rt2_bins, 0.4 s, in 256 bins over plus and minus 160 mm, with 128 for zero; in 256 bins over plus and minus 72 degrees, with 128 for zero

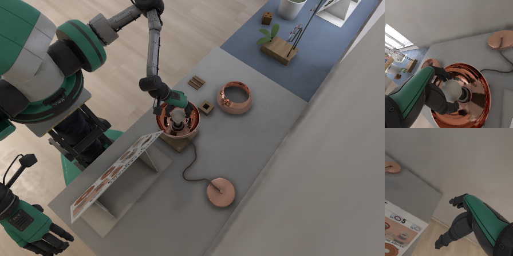R 499 -263 376, 1 0 -100, 100 0 1, 96, tips 15 -12 123, 21 106 124, 4 106 125, -13 107 122, -28 104 102. L 456 293 183, -1 -5 -100, -70 -72 4, 62, tips 15 -9 124, 25 -85 125, 7 -86 125, -10 -42 57, -22 -41 52. Base. Camera 790 -115 1100, -24 39 -89, 78 63 6

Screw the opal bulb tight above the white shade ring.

0 128 128 128 128 128 128 0 128 128 128 128 128 128 128 128 128 128 128 128 128 128 128 128 127 127 129 129 210 82 128 128 128 128 128 128 128 129 128 128 128 130 129 129 130 128 128 128
